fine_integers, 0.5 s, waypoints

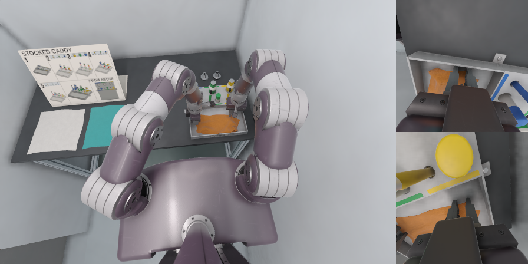R 462 -247 19, 0 0 -100, -17 -98 0, 19. L 439 -36 20, 0 -1 -100, 100 -2 0, 19. Base. Head -6 66. Camera 1 -7 854, 40 -4 -91, -10 -100 0
46231,-24748,1925,-31293,2757,50,1896,43864,-3639,1965,22411,21906,-97,1867,0,0,0,-990,11510

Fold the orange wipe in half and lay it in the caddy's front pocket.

46261,-24168,1716,-31293,2750,59,260,43154,-3552,1679,22429,21938,-35,396,-10,-10,1,-986,11505
